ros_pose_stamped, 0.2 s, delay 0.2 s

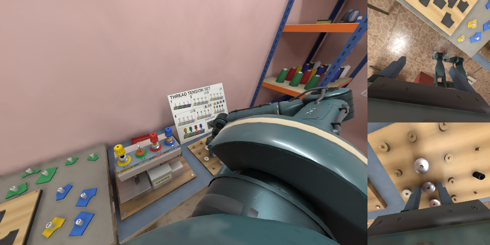R 224 -505 814, 0 1 -100, -34 -94 -1, 41. L 323 329 1112, 0 0 -100, 0 -100 0, 110. Base. Head -51 37. Camera 84 -68 1341, 50 -62 -60, -78 -63 0
right_pose: {position: {x: 0.2244, y: -0.5054, z: 0.8135}, orientation: {x: -0.985, y: 0.174, z: 0.002, w: 0.004}}
right_gripper: {position: 0.0409}
left_pose: {position: {x: 0.3231, y: 0.3295, z: 1.1117}, orientation: {x: -1.000, y: 0.000, z: 0.000, w: 0.000}}
left_gripper: {position: 0.1100}
base: {forward: 0.0000, left: 0.0000, turn_left: 0.000}
head: {pan: -0.890, tilt: 0.647}

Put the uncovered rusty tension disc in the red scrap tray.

right_pose: {position: {x: 0.2242, y: -0.5051, z: 0.8264}, orientation: {x: -0.985, y: 0.174, z: 0.002, w: 0.004}}
head: {pan: -0.888, tilt: 0.647}
